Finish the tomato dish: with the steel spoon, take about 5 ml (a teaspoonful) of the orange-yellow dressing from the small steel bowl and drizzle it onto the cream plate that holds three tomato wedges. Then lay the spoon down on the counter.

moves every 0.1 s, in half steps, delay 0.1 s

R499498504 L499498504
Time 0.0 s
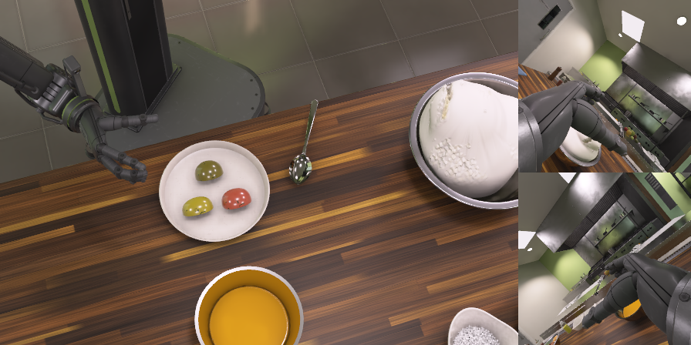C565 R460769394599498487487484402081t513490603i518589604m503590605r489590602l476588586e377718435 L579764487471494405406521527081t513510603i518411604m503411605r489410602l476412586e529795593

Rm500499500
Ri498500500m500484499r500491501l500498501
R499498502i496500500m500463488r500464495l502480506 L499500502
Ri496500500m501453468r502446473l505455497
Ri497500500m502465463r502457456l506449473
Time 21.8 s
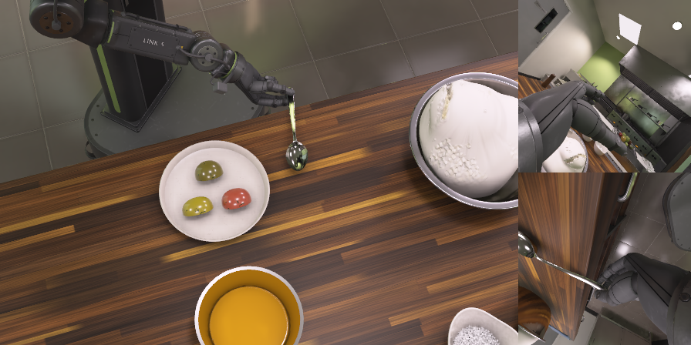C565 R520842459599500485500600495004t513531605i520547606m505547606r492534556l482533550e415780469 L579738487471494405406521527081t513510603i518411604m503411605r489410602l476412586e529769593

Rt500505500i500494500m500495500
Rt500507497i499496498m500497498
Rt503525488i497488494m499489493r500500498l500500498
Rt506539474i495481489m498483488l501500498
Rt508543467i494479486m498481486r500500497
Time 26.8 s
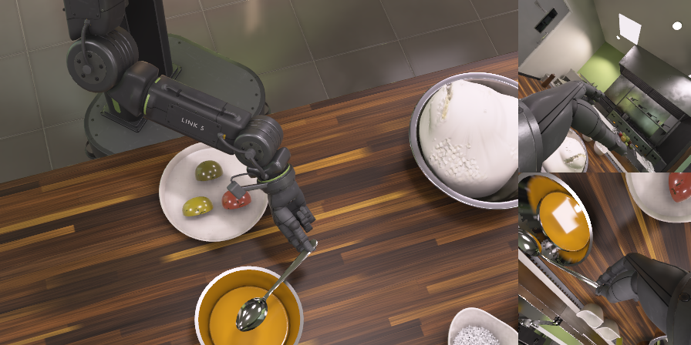C565 R525809365557513419493599511000t514535604i520544606m505543605r491536547l482535543e439769434 L579738487471494405406521527081t513510603i518411604m503411605r489410602l476412586e529769593

R487518500527500485500
R485522499530498483500
R486520497528498483500
R485518494523500483500
R486514493519500484500
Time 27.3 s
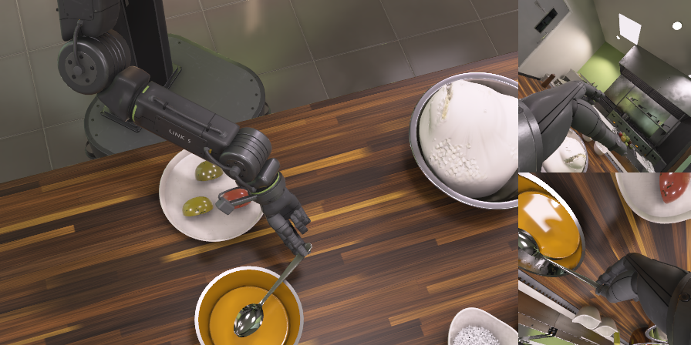C565 R522814365560522423505595531000t514535604i520544606m505543605r491536547l482535543e435767431 L579738487471494405406521527081t513510603i518411604m503411605r489410602l476412586e529769593

R486516491516500485500
R487514489516498485500
R487510489513500488500
R490506492510500491500t505541470i492473483
hold
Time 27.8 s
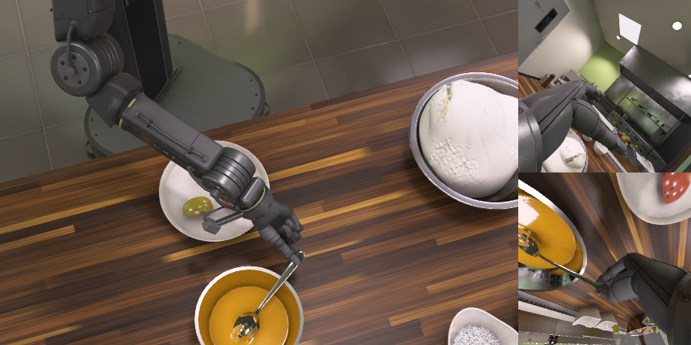C565 R520817362563524426515590542000t514535604i520544606m505543605r491536547l482535543e434765429 L579738487471494405406521527081t513510603i518411604m503411605r489410602l476412586e529769593

hold
hold
hold
R499508504470500529500
R500518504440500558500
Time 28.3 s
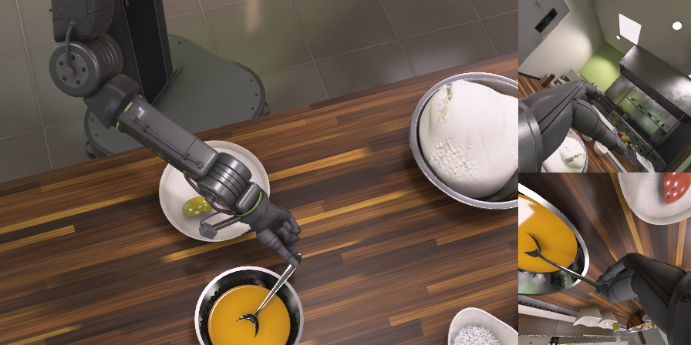C565 R519818362563525426517588544000t513535604i520544606m505543605r491536547l482535543e434765429 L579738487471494405406521527081t513510603i518411604m503411605r489410602l476412586e529769593

R502516505428500567500
R502508501437500555500
R498502499459500534500
hold
R497498501493502506500
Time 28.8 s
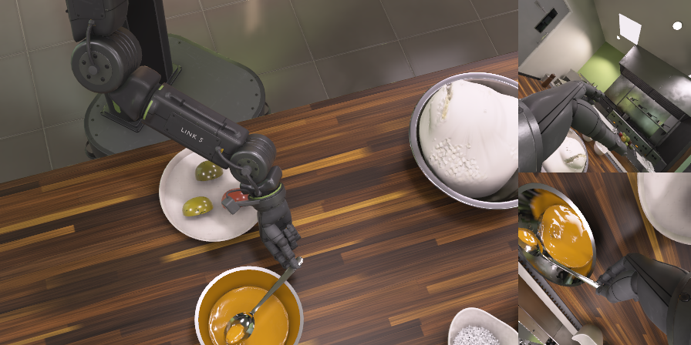C565 R519821362556515418479598504000t513535604i520544606m505543605r491536547l482535543e442769434 L580738487471494405406521527081t513510603i518411604m503411605r489410602l476412586e529769593

R499494502
R501492503
R502492505
R500492504
R500492506m498482488
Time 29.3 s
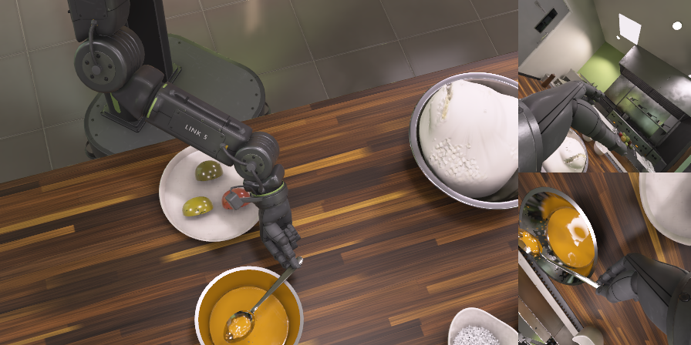C565 R520820362555515418478597502000t513535604i520544606m505543605r491536547l482535543e442769434 L579738487471494405406521527081t513510603i518411604m503411605r489410602l476412586e529769593

R499490515
R495488530e486512514
R490486554
R485486580
R481484602
